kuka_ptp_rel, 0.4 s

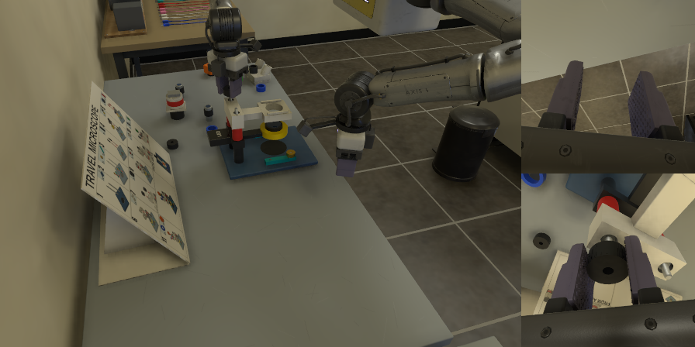R joints 83 5 -99 89 83 -81 -135, 472 79 207, 0 0 -100, -64 77 0, 31. L joints 77 91 -110 134 66 -66 21, 280 410 158, 0 0 -100, -45 -89 0, 44. Torso joints 390. Base. Camera 645 1016 694, -21 -74 -64, -96 27 -1

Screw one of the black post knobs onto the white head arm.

R: PTP_REL {A1 -0.92, A2 -0.18, A3 -0.65, A4 -0.50, A5 -1.07, A6 0.71, A7 -0.05}
R: GRIP(28.2)
